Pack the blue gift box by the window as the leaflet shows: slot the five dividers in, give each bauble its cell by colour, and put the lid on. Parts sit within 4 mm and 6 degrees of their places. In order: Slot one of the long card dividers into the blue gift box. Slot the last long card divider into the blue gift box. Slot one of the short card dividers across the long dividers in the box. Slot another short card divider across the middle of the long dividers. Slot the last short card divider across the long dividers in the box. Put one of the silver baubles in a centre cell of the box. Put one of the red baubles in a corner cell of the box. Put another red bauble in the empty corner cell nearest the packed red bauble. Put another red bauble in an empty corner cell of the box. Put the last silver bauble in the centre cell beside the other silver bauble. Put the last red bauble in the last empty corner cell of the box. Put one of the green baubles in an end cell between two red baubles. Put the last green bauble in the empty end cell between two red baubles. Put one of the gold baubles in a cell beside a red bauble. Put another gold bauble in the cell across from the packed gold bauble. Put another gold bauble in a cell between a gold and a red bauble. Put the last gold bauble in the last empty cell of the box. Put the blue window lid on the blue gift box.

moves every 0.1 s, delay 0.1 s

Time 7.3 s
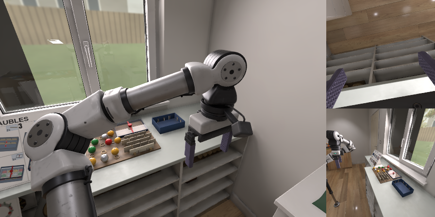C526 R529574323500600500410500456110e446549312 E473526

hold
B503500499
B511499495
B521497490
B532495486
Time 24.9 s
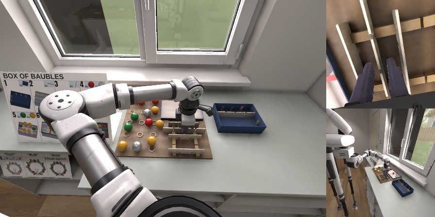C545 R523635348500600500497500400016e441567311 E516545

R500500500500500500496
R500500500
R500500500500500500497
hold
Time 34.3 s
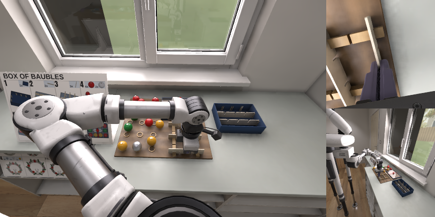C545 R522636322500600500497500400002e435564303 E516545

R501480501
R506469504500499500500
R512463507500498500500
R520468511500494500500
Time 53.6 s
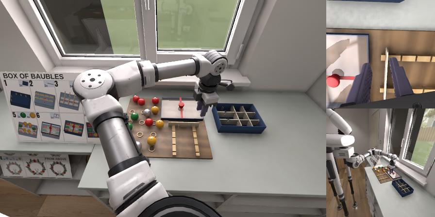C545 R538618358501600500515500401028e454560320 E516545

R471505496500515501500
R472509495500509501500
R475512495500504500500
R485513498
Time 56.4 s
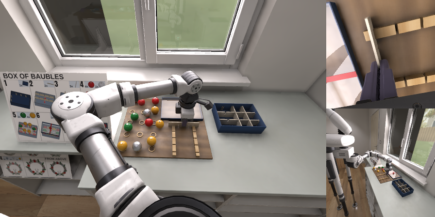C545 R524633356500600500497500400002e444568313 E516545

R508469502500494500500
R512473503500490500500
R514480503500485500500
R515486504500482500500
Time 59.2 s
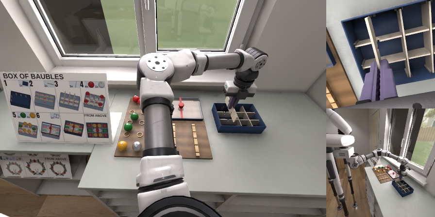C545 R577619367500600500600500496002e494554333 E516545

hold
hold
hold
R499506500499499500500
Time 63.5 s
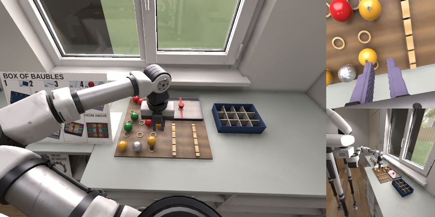C545 R490618334501600500600499496020e421557275 E516545

R456504483
R463508486
R472510489
R485511494
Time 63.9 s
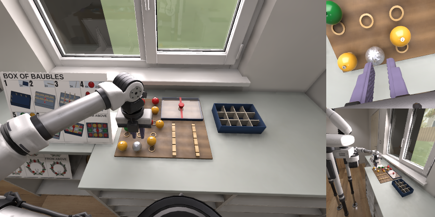C545 R475621329501600500600499496020e417561261 E516545

R495510498
R500506500
hold
hold
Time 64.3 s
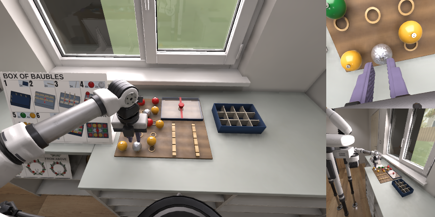C545 R473624328500600500600500496020e416563257 E516545

hold
R501504501498500501495
R501508502496500501500
R501510501495500501500
R501511500495500501500
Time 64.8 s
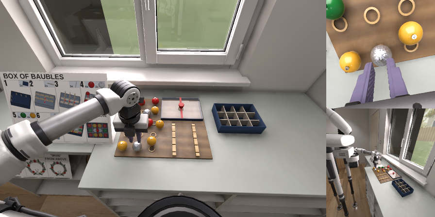C545 R473626328499600496600500496015e416563261 E516545

R501510500497500501500
R501509500
hold
R500502499
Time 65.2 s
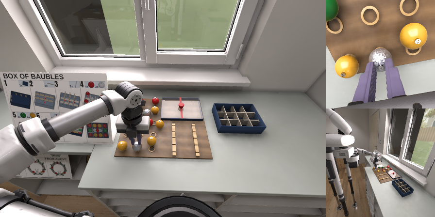C545 R473630328498600492600501496015e416564264 E516545

R500500500500500500492
R500500500
hold
hold
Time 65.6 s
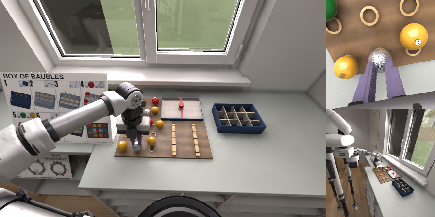C545 R473630328498600492600501496015e416564264 E516545

hold
R500501500500500500497
hold
hold
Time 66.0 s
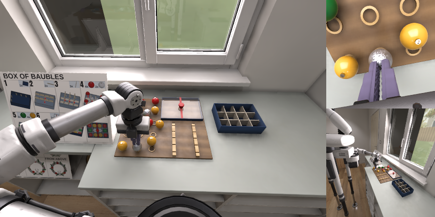C545 R473630328498600492600502496005e416564264 E516545

R500492500500500500508
R502482500
R511471503
R521465507
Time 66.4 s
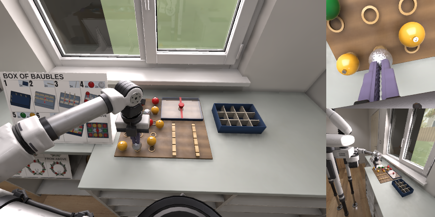C545 R474625328498600492600502496005e417560264 E516545

R534469511500500500500
R544478514
R549487516501500500500
R550493517502500499500
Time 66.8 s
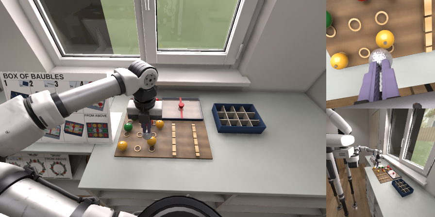C545 R487614332498600492600502496006e422554275 E516545

R551497517
R552499516501500499500
R552500517
R551501517502500499500e532509544
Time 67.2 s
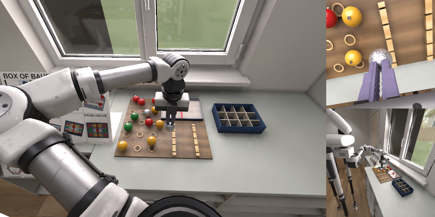C545 R512612340498600494600501496006e438549299 E516545

R551500517e532519544
R551501516502500499500
R552500516
R551500517502500500500
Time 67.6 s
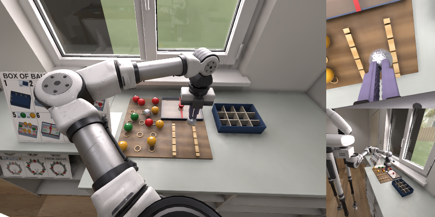C545 R535612347499600496600501496006e454553317 E516545

R551500517
R551500517502500499500
R552500517
R551500517502500499500
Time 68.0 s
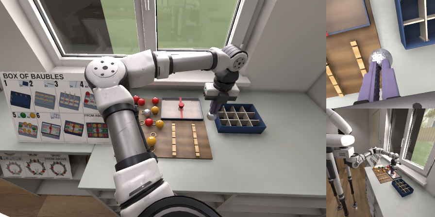C545 R554612354499600497600501496006e469552325 E516545

R551501517
R551501517
R550502516
R547503516502500499500
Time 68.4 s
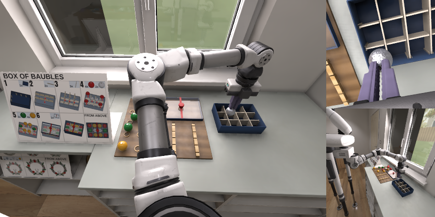C545 R580612362500600499600500496006e497555333 E516545

R539505514
R530507510
R516509506
R505509503
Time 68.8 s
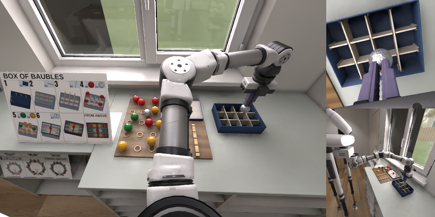C545 R595614366501600500600499496006e511558334 E516545

R500506501500500500500
R500502500
hold
hold
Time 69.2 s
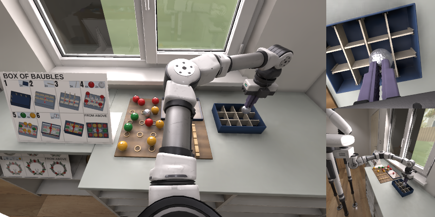C545 R596616367500600500600500496006e511559334 E516545

R500507500
R500516499
R500522499
R500522500
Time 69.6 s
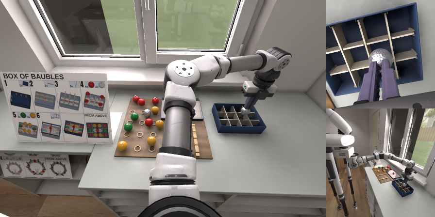C545 R596621366500600500600500496006e511561335 E516545

R500521500
R500519499
R499514500
R500508501
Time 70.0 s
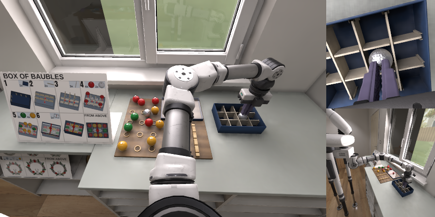C545 R596629366500600500600500496006e511565335 E516545

R500504500
hold
hold
hold
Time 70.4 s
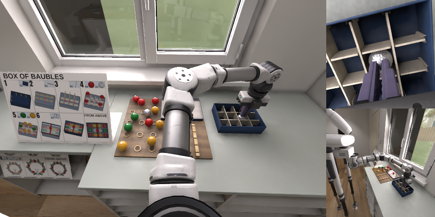C545 R596631367500600500600500496006e511565335 E516545

R500500500500500500510
R500500500500500500509
hold
hold
R500495500
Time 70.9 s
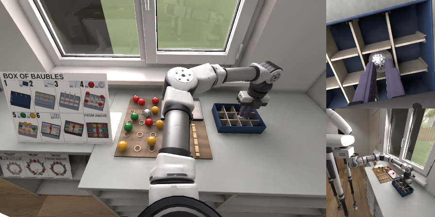C545 R596631367500600500600500496015e511565335 E516545

R499486500
R491478503500500500505
R477474507
R463477511
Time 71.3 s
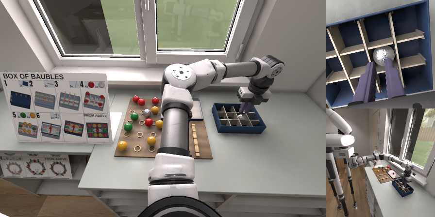C545 R593624367500600500600500496017e509563335 E516545

R454484513
R449491515e457498496
R448496515
R447499515
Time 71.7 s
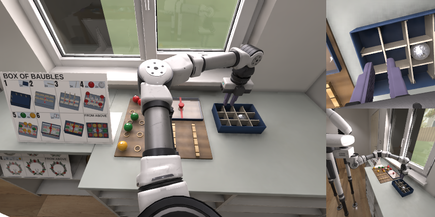C545 R570618374501600500600499496020e489559333 E516545

R447499515
R447500515
R448500515
R448500515
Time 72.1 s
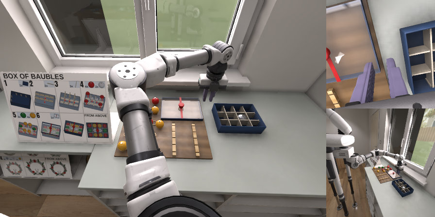C545 R547618381501600500600499496020e473559329 E516545

R447500515
R447501515
R447500515
R447500515
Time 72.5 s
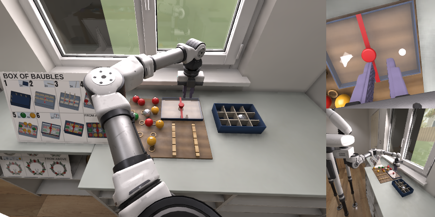C545 R524618388501600500600499496020e460560323 E516545

R447500515
R448502514
R450503514
R455505513
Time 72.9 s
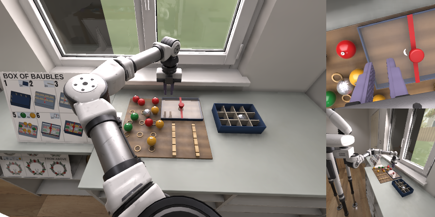C545 R504618393501600500600499496020e453561319 E516545

R463508511
R475511507
R489512503
R498509501
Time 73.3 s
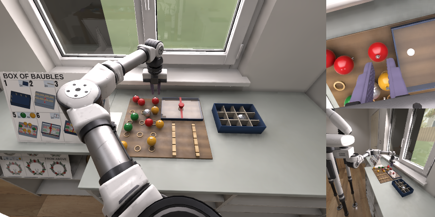C545 R490623398501600500600499496020e449564317 E516545

hold
R500501500
hold
hold
R500505500500500500495
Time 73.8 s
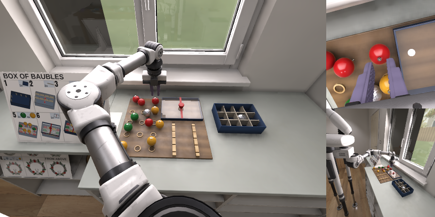C545 R490624398501600501600499496020e449564317 E516545

R499510501
R498513501
R499512501
R500510500
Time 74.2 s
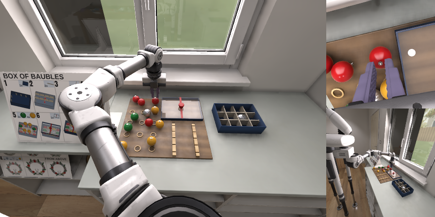C545 R490629398501600500600499496015e448567317 E516545

R500507500
R500504500
hold
R500501500500500500492
hold
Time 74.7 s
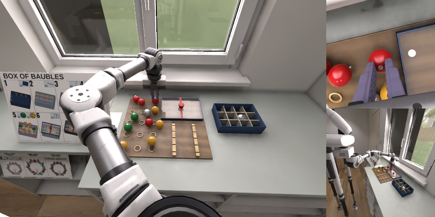C545 R490630398501600501600499496015e448568317 E516545

hold
hold
hold
hold
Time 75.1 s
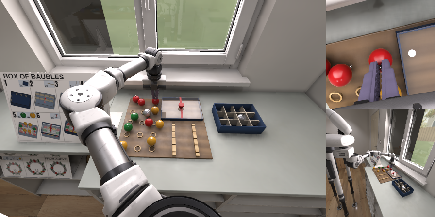C545 R490630398501600501600499496005e448568317 E516545

R500493500
R502482499
R512469498
R524463497
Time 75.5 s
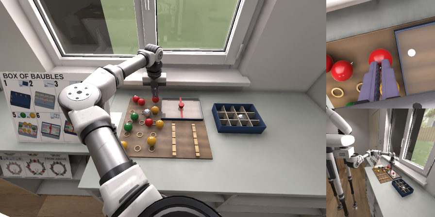C545 R491625398501600501600499496005e449566317 E516545

R537468495
R546478493
R553488492
R555494491
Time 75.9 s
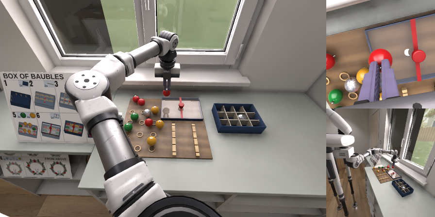C545 R511613394500600501600500496005e457558321 E516545

R554497491
R554499492
R555500492
R555501492
